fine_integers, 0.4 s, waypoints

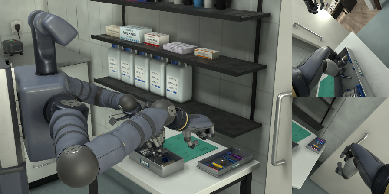R 448 -350 1022, 33 9 -94, 91 24 34, 6, tips 18 32 106, 18 62 108, 7 43 74, -10 40 66, -21 39 59. L 421 -62 862, 26 -13 -96, -28 94 -21, 9, tips 15 -30 124, 15 -64 126, 7 -45 63, -10 -43 56, -22 -42 51. Camera -145 -1388 1589, 35 88 -33, 93 -37 -2
44826,-34993,102219,17683,22998,4077,598,1775,3190,10606,1784,6238,10769,658,4338,7406,-988,4004,6633,-2126,3902,5936,42094,-6230,86162,-4478,28604,-2556,949,1511,-2991,12434,1526,-6415,12552,666,-4465,6280,-1005,-4300,5559,-2191,-4174,5102

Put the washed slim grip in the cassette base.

44814,-35031,102195,17689,23001,4077,607,1772,3184,10606,1783,6225,10759,655,4347,7426,-991,4010,6632,-2102,3894,5939,42140,-6253,84160,-4530,28594,-2584,0,1658,-4436,12040,1741,-5015,12155,659,-4488,6347,-1038,-4245,5568,-2142,-4132,5157
